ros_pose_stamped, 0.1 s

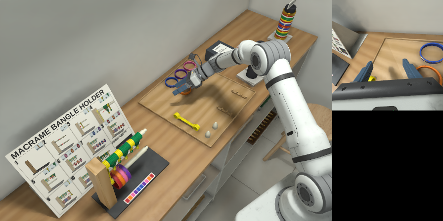R 758 -8 90, 35 72 -60, 68 -64 -36, 77. Base. Camera 15 547 1015, 54 -36 -76, -56 -83 0
pose: {position: {x: 0.7582, y: -0.0080, z: 0.0897}, orientation: {x: -0.849, y: -0.284, z: -0.314, w: 0.317}}
gripper: {position: 0.0767}
base: {forward: 0.0000, left: 0.0000, turn_left: 0.000}

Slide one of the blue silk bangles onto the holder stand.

pose: {position: {x: 0.8036, y: -0.0407, z: 0.0803}, orientation: {x: -0.846, y: -0.331, z: -0.330, w: 0.257}}
